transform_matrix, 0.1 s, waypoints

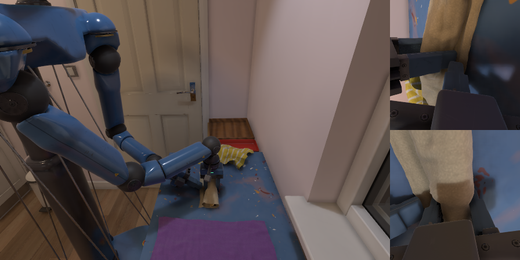R 499 61 835, 0 0 -100, 100 1 0, 41. L 443 66 842, 83 1 -56, -56 -1 -83, 0. Base. Camera 494 -612 1504, -7 87 -48, 100 6 -5
right matrix: -0.008 1.000 0.003 0.499 1.000 0.008 0.003 0.061 0.003 0.003 -1.000 0.835; gripper: 0.041
left matrix: 0.012 -0.561 0.828 0.443 -1.000 -0.006 0.011 0.066 -0.001 -0.828 -0.561 0.842; gripper: 0.000
base: 0.000 0.000 0.000

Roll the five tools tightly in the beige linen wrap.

right matrix: -0.008 1.000 0.004 0.500 1.000 0.008 0.005 0.061 0.005 0.004 -1.000 0.835; gripper: 0.040
left matrix: 0.012 -0.561 0.827 0.443 -1.000 -0.006 0.010 0.061 0.000 -0.828 -0.561 0.836
base: 0.000 0.000 -0.001
